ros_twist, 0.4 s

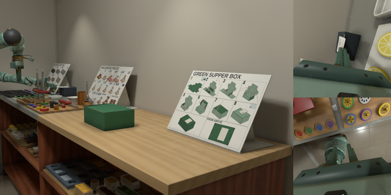R 350 -213 180, 0 0 -100, -5 -100 0, 30. L 730 185 86, 94 -24 -23, -23 6 -97, 0. Base. Camera -146 -2281 327, 59 80 -13, 81 -59 0

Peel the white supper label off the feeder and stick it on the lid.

right_twist: {linear: {x: 0.000, y: 0.000, z: 0.000}, angular: {x: 0.00, y: 0.00, z: 0.00}}
right_gripper: {position: 0.030}
left_twist: {linear: {x: -0.174, y: 0.005, z: 0.123}, angular: {x: 0.00, y: 0.00, z: 0.00}}
left_gripper: {position: 0.000}
cmd_vel: {linear: {x: 0.000, y: 0.000}, angular: {z: 0.000}}
